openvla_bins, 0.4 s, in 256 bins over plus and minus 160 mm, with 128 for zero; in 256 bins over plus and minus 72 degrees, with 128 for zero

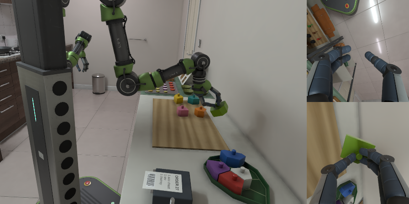R 309 8 1031, 66 68 32, 75 -63 -22, 5, tips 0 -11 145, 12 11 146, -12 10 146. L -527 -240 1526, 3 95 31, -89 -11 45, 31, tips 0 25 146, 12 -24 146, -12 -24 146. Base. Camera 1353, 6 -93 -35

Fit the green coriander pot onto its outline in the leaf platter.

133 153 59 154 183 156 0 128 128 128 128 128 128 128 128 128 128 128 128 128 128 128 63 128 128 128 128 128 128 128 128 128 128 128 128
